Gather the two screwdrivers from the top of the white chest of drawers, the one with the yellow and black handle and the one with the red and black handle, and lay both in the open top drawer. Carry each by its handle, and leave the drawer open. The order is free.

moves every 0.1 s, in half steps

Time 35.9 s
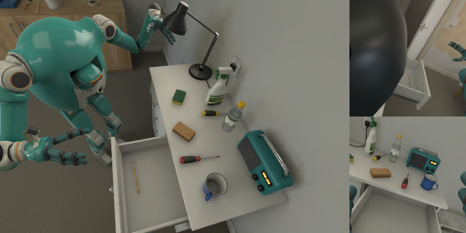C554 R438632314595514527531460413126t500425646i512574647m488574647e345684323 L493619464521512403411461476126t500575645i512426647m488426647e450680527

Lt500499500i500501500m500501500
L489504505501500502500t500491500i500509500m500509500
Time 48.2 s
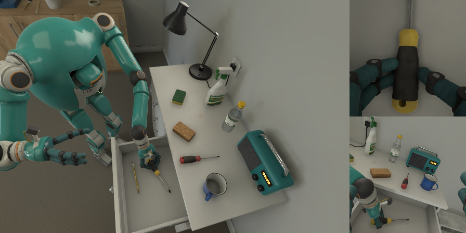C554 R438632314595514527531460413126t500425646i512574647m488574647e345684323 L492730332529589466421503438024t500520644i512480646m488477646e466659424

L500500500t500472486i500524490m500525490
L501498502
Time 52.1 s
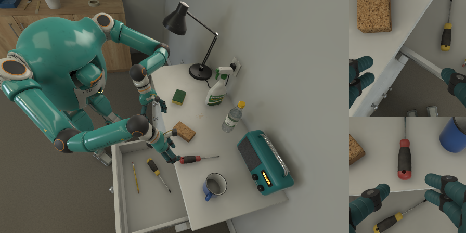C554 R518668326556583499519486403045t500468645i512530647m488530647e414653325 L494675376535589471430504429086t500552645i512449647m488449646e496641462

R575532513500510522500
R557524512499508516500t500499500
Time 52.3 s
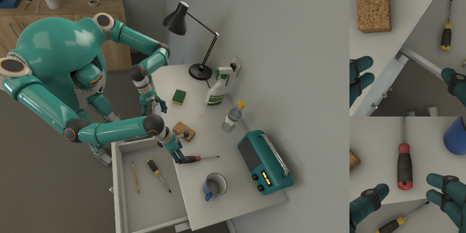C554 R525672327550587497517488402047t500467646i512531647m488531647e423645332 L494675376535589471430504429086t500552645i512449647m488449646e496641462

R538516510498504511500
R518510505499502506500
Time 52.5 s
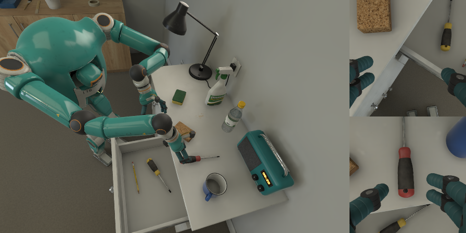C554 R529673328546589496516488402047t500467646i512532647m488532647e429639338 L494675376535589471430504429086t500552645i512449647m488449646e496641462

hold
hold
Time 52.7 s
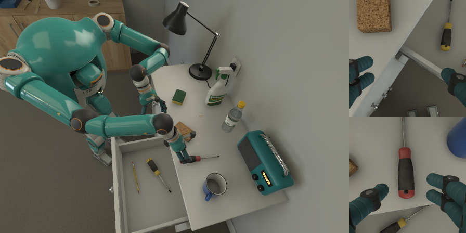C554 R529673327546589496516488402048t500467646i512532647m488532647e429638339 L494675376535589471430504429086t500552645i512449647m488449646e496641462

hold
R506528501
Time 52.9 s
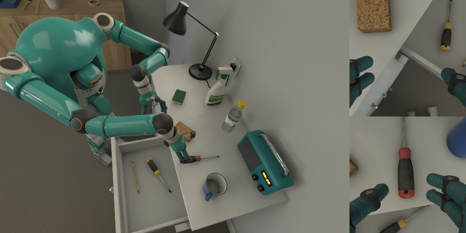C554 R529674327546588496516487402048t500467646i512532647m488532647e429638339 L494675376535589471430504429086t500552645i512449647m488449646e496641462

R510558500
R512570499 L500502500
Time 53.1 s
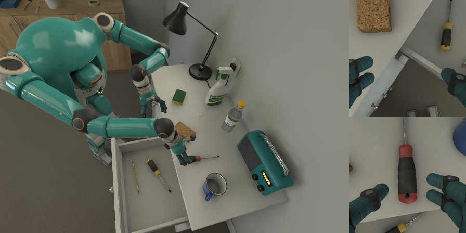C554 R530682327546589496516488402048t500467646i512532647m488532647e430639340 L494675376535589471430504429086t500552645i512449647m488449646e496641462

R512562496
R508546497
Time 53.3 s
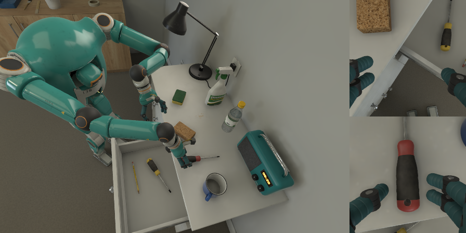C554 R531688327546589496516488402048t500467646i512532647m488532647e431640343 L494675376535589471430504429086t500552645i512449647m488449646e496641462

R503530498
R503514500
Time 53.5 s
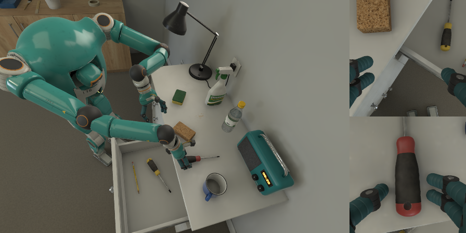C554 R532691327546589496516488402048t500467646i512532647m488532647e431640344 L494675376535589471430504429086t500552645i512449647m488449646e495641462

R502506499
hold
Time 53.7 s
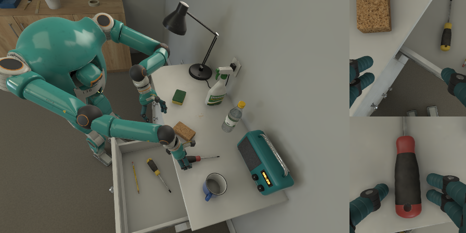C554 R532691327546589496516488402048t500467646i512532647m488532647e432640345 L494675376535589471430504429086t500552645i512449647m488449646e495641462

hold
Rt500505500i500496500m500496500
Ri500495500m500495500
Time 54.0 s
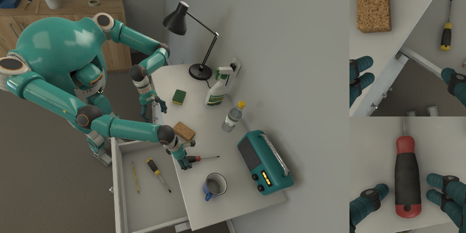C554 R532691327546589496516488402048t500467646i512532647m488532647e432640345 L494675376535589471430504429086t500552645i512449647m488449646e495641462

Rt500505500i500495500m500495500
Rt500506500i500495500m500495500
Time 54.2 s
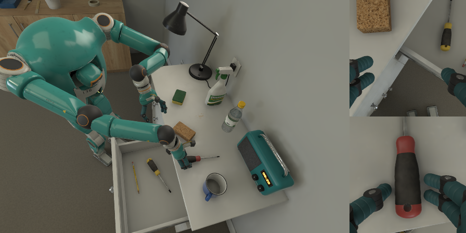C554 R532691327546589496516488402039t500471646i512527647m488527647e432640345 L494675376535589471430504429086t500552645i512449647m488449646e496641462

Rt500506500i500495500m500495500
Rt500506500i500495500m500495500
